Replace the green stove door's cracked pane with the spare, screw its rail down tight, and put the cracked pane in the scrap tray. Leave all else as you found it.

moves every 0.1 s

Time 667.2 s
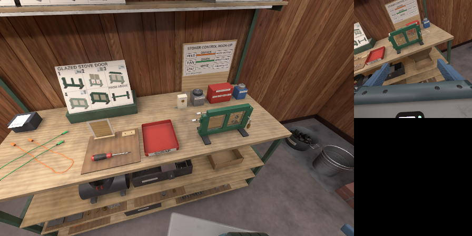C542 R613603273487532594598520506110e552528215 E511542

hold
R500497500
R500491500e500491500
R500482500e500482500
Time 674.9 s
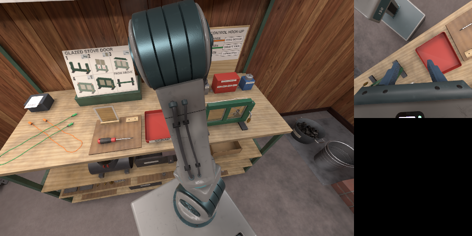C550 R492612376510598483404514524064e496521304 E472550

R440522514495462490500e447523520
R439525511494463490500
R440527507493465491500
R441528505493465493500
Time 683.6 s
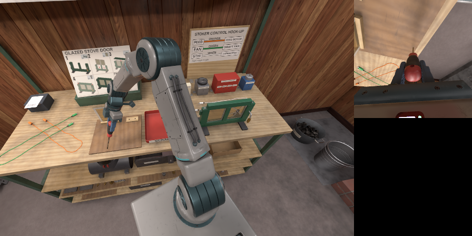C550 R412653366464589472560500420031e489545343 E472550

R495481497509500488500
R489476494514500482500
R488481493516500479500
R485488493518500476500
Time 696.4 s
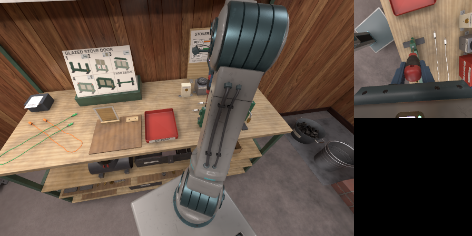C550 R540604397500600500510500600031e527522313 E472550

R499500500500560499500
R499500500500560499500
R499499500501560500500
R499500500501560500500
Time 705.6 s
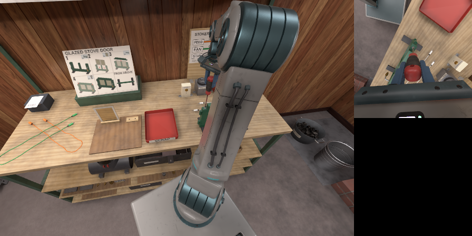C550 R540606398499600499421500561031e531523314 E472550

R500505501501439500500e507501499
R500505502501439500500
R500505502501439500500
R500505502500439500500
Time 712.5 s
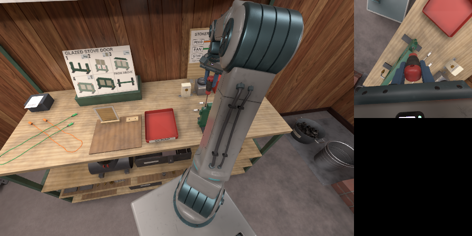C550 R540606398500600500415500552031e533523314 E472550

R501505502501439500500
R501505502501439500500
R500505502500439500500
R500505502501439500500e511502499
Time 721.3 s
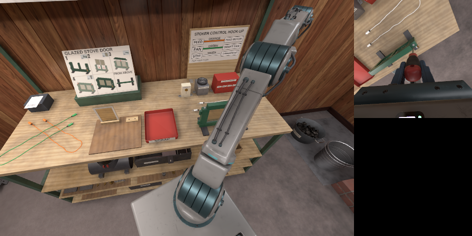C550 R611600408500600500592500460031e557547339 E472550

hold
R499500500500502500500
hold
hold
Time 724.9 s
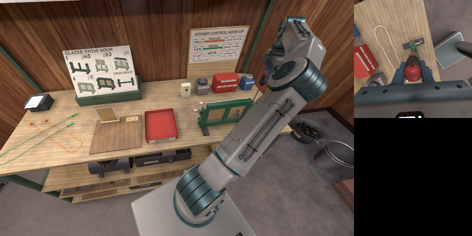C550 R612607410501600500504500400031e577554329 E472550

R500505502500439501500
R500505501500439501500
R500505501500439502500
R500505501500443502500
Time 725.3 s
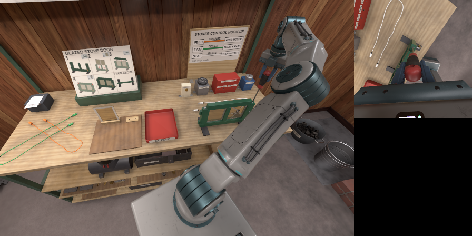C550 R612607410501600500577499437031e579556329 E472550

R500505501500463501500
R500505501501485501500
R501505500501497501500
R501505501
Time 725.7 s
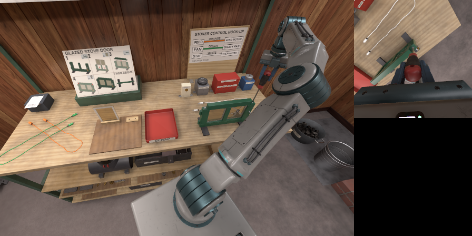C550 R612607410500600500589500455031e580556328 E472550

hold
R500501501
R500494500e502502499
R500491500500512500500
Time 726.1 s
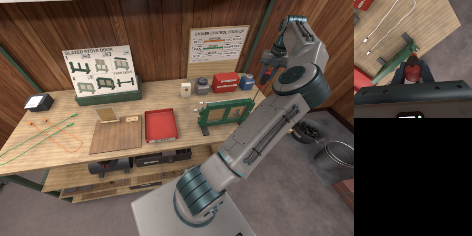C550 R612605409500600500589500455031e580556327 E472550

R500492500501535500500
R500497500501552500500
R500500500500559500500
R500500499500559499500
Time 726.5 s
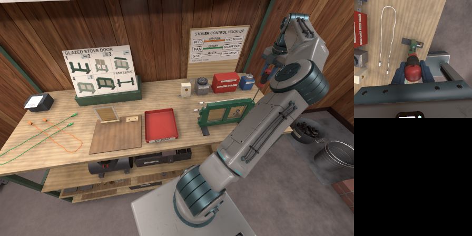C550 R612604409499600500538500407031e578555328 E472550

R500499500500559499500
R500499500500559499500e495496503
R501500500500560500500
R500501500500560500500
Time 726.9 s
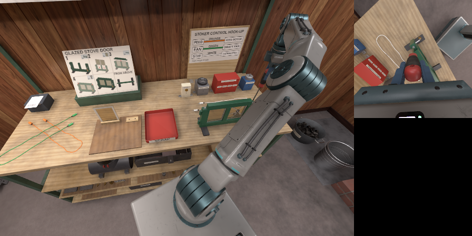C550 R612605410500600500457500410031e575553330 E472550

R499500499500560500500
R499499499500560499500
R500499500500560499500
R501500500500559499500
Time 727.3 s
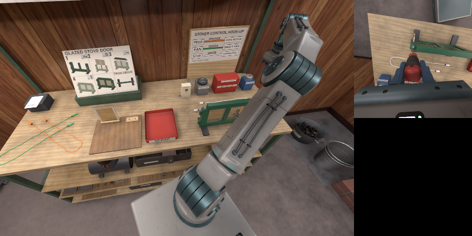C550 R612604410500600500404500472031e571551331 E472550

R500500500500559500500e495499503
R500500499500560500500
R500499499500560500500
R500499500500560499500
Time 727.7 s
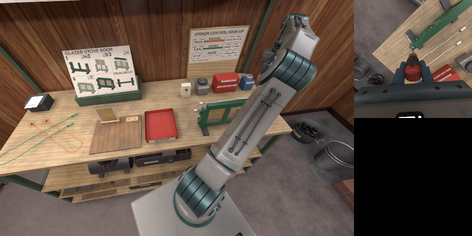C550 R612604409499600500415500552031e569550333 E472550

R499499500500559499500
R500500500500559499500
R500500500501560499500
R500500500501560499500e495498502
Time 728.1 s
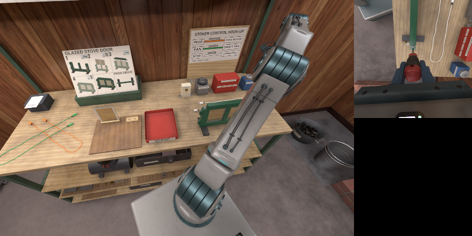C550 R612604410500600500482500598031e565549335 E472550

R499500499500560500500
R500500499500560500500
R500500500500560499500
R499499500500559499500
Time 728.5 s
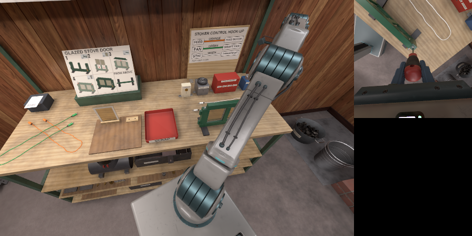C550 R612604409500600500561500579031e563548336 E472550

R499499500500559499500
R500500500500560499500
R500500500500560499500e495499504
R500500500501560499500
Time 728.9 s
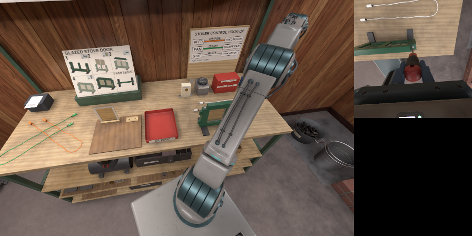C550 R612605410500600500600500508031e560548339 E472550

R500500500501559499500
R500504500500547500500
R500510500500525500500
R500512500
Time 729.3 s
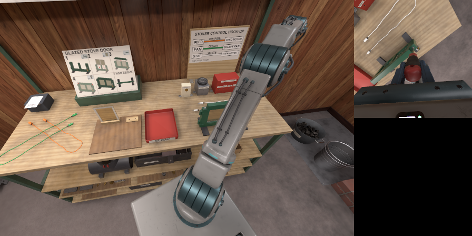C550 R612607410500600501590500456031e557548340 E472550

hold
R500506500
hold
hold
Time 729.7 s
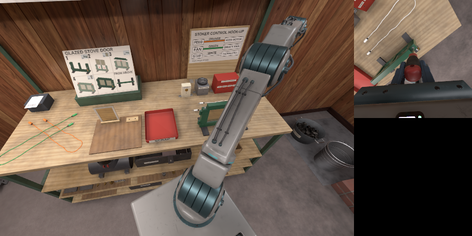C550 R612607410500600501590500456031e557548340 E472550

R500505500499476501500
R500505501499453501500
R500505500499441501500
R500505500499440501500
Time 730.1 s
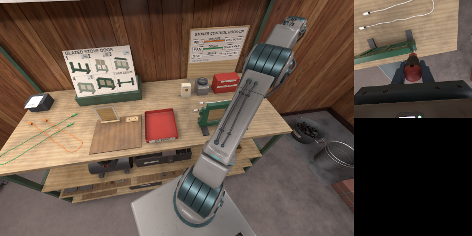C550 R612607410500600501599500515031e559548339 E472550

R500505500499439501500e511501493
R501505500499439501500e510502493
R501505499500439501500e510501493
R501505500500439501500e509501493
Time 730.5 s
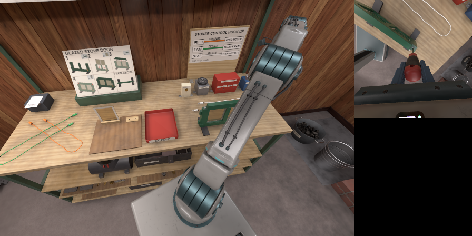C550 R612606410500600500555500583031e562548337 E472550

R501505500500439500500e509501494
R501505501500439500500e509501494
R501505500500439500500
R501505501500438500500
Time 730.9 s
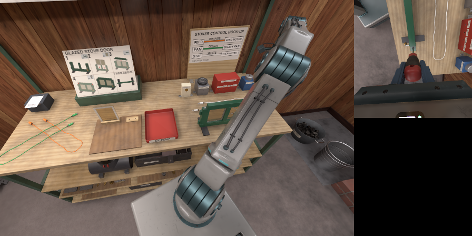C550 R612606409500600500475500597031e566548334 E472550

R502505501500439500500
R502505501500439500500
R502505501500439501500
R502505501500439501500e511504494
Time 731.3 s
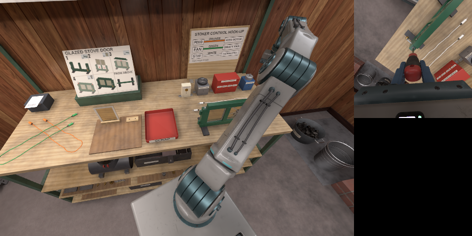C550 R612606409500600500411500546031e568549333 E472550

R501505502500439500500e512504493
R501505501500439500500
R501505501500439501500
R501505501500439501500
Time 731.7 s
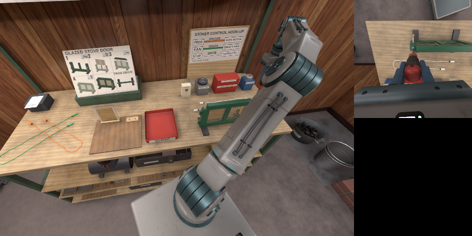C550 R612606409500600499406500465031e572551331 E472550

R501505502500439501500
R500504502500439501500
R501504501500439501500
R500504501500438501500e512507494
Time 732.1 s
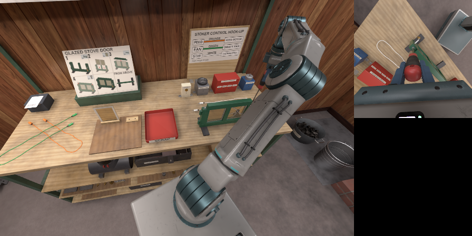C550 R612606409501600499463500407031e575553330 E472550

R500504501500439501500
R500504501500439502500
R501504501500439502500
R500504500500439502500
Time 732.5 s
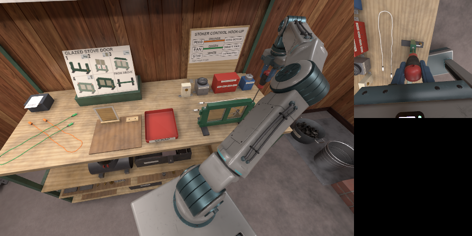C550 R612606410501600500545500411031e578555329 E472550

R500504500500439501500
R500503500500443501500
R500498500500462501500
R500494501500487501500
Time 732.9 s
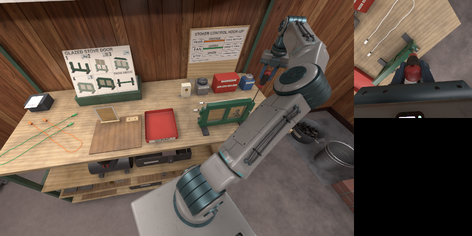C550 R612606409500600500589500454031e580556327 E472550

R500493500500519500500e499501502
R500495500500544500500e497498502
R501499500500557500500e494495502
R501499500500560499500
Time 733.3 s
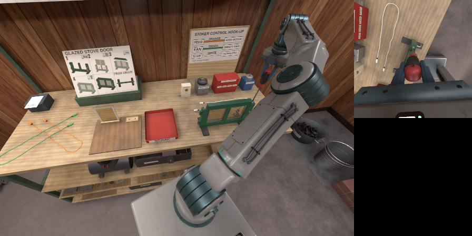C550 R612605410499600500548500412031e579556328 E472550

R500500500500560499500
R499499500500559499500
R500500500500559499500e494497502
R500500499500560499500
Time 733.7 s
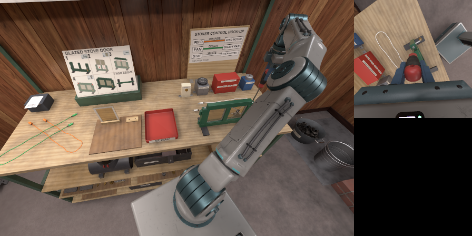C550 R612605410500600500467500406031e576554329 E472550

R500500499501560500500
R499499499501560500500
R500500500500559500500
R500500500500559499500
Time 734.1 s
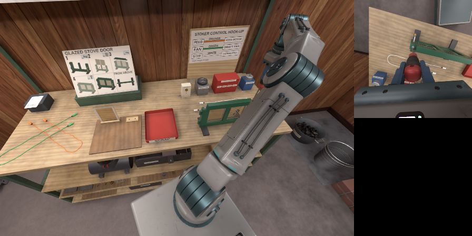C550 R612605410500600500408500461031e573551331 E472550

R500500500500560499500
R499499499500560500500e494497502
R500499499500560500500
R500500500500559500500
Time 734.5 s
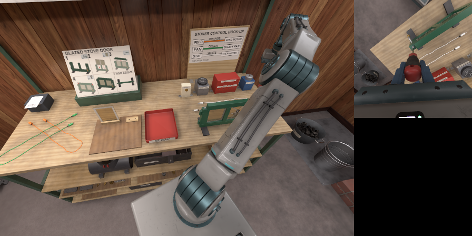C550 R612605409500600500410500543031e570550332 E472550

R499500500500559499500
R499500500500560499500
R500500499500560499500
R500500500500560500500e495500503
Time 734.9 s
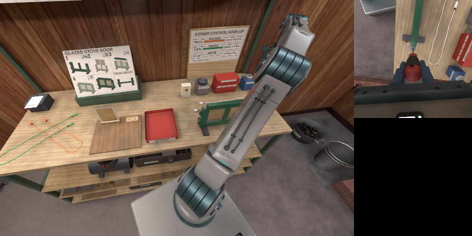C550 R612605409500600500471500596031e566549334 E472550

R500499500501560499500
R500499500501560499500
R499499500500559499500
R499500500500559500500
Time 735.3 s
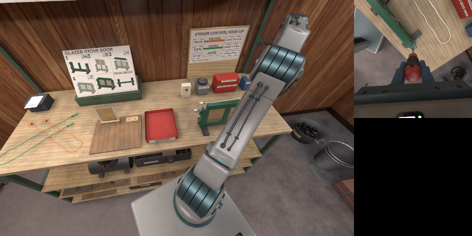C550 R612605410500600500552500585031e563548336 E472550

R500500500500560500500
R501500500500560499500e495500504
R500500500500560499500
R500500500500560499500
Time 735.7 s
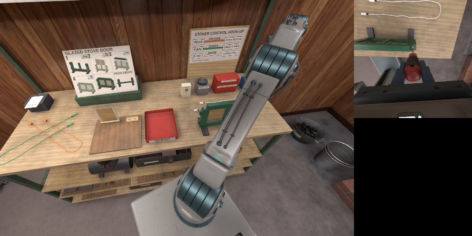C550 R612605409500600500598500518031e561548338 E472550

R500499500501559499500
R500500500500555499500
R500505500500536500500
R500510500500515500500
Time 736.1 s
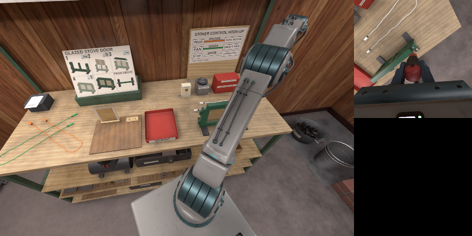C550 R612606410500600500590500457031e558548340 E472550

R500508500500503500500
hold
hold
R500505500499476501500
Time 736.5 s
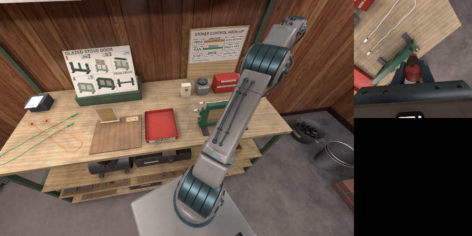C550 R612606410500600500590500457031e558548340 E472550

R500505500499453501500
R500505500499440501500e510501492
R500505500499439501500
R500505499500439501500
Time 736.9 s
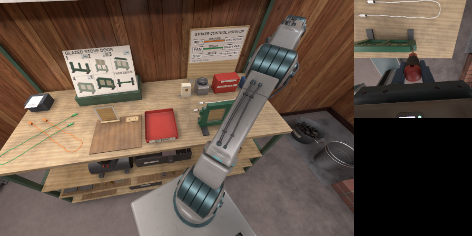C550 R612606410500600500593500536031e561548338 E472550

R501505499500440501500
R501505500499439501500
R501505500499439501500
R501505500500439500500
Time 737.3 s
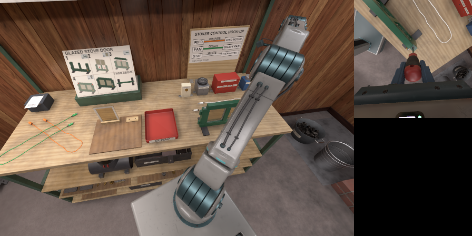C550 R612606409500600500536500593031e563548336 E472550

R501505499500439500500e511501492
R501505500500439500500
R502505501500439501500
R502505501500439501500
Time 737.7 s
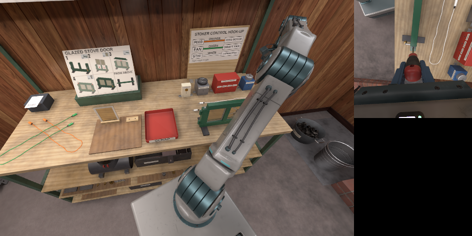C550 R612606409500600500455500589031e567549334 E472550

R501505501500439500500
R501505501500439500500
R502505501500439500500
R502505502500439501500e512505494
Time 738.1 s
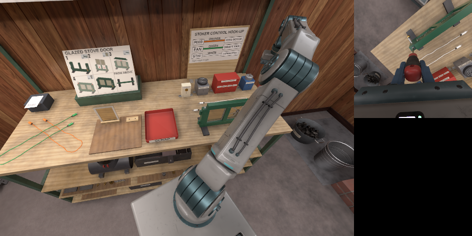C550 R612606409500600500404500527031e570550332 E472550

R502505502500439501500e512506494
R501505502500439501500e511505494
R501505502501439501500e510505494
R500505502501439501500e510505494
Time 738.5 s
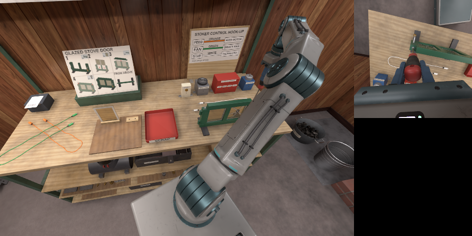C550 R612606409500600499416500446031e574552331 E472550

R501505501501439501500
R500505502500439501500
R500505502500439501500
R500505502500439501500
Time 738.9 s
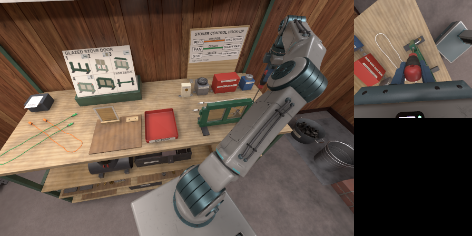C550 R612606410501600499483500401031e576554330 E472550

R500505501500439502500
R500505501500439502500e512508495
R500505501500439502500e512509495
R500504501500439501500e511508495
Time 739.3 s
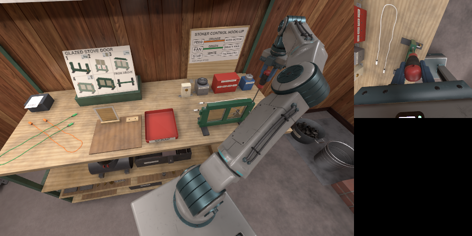C550 R612606410501600500562499422031e580556328 E472550

R500503500500443501500
R500499500500462501500
R501494500500487501500
R501493500500519501500
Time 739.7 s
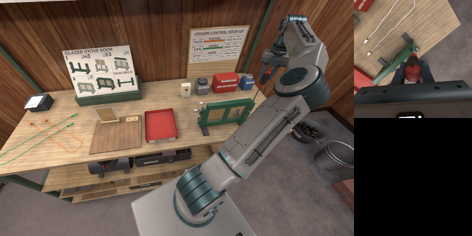C550 R612605410500600500588500452031e581558327 E472550

R500495500501544500500
R500499500501557499500
R500499500500560499500
R500500500500560500500e495497503
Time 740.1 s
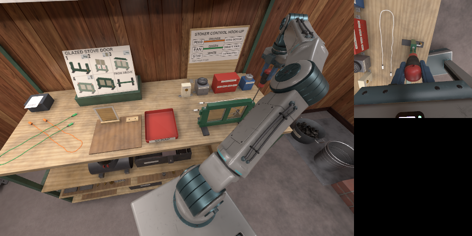C550 R612604410500600500528500404031e578555329 E472550

R500499500500559500500
R501500499500559499500
R500499499500560499500
R499500500500560499500
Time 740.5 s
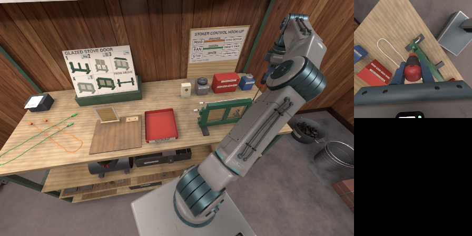C550 R612604410500600500448500415031e576553330 E472550

R500500500501560500500
R500500499501560500500e495496501
R500499499500559500500
R499499499500559500500
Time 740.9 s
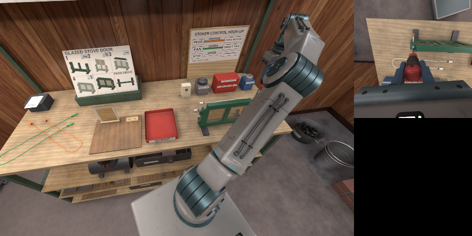C550 R612604409500600500402500481031e573551331 E472550

R499500500500560499500
R499500499500560499500
R500500499500560500500e494497503
R500500500500559500500
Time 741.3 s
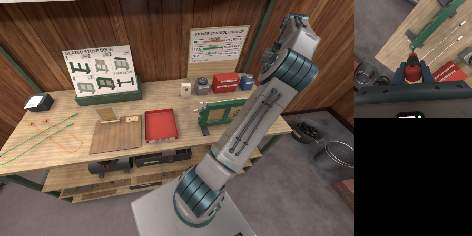C550 R612604409500600500421500561031e569550332 E472550

R500500500500559500500
R499500500500560499500
R499499500500560499500
R499500500500560499500e494498503
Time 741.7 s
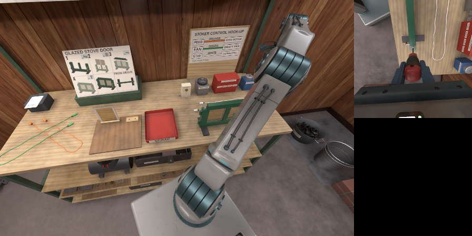C550 R612605409500600500492500600031e566549334 E472550

R500500500501560499500
R500500500501560499500
R500499500501559500500
R499499501500559500500
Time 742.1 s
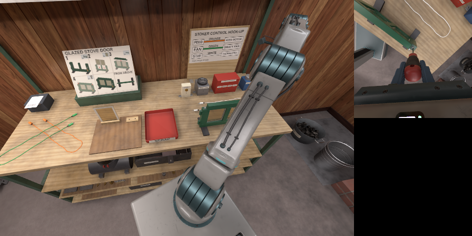C550 R612605409500600501569500573031e563548336 E472550

R500500500500560500500
R500500500500560499500
R500499500500560499500e495501504
R500499501500559499500
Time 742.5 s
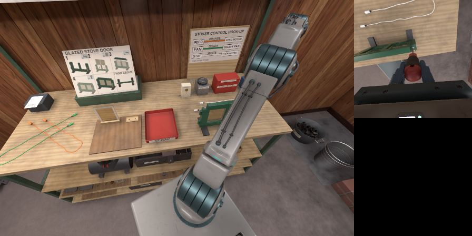C550 R612604410500600500600500497031e560548338 E472550

R501501500500556500500
R500505500500536500500
R499509500500515500500
R500508500
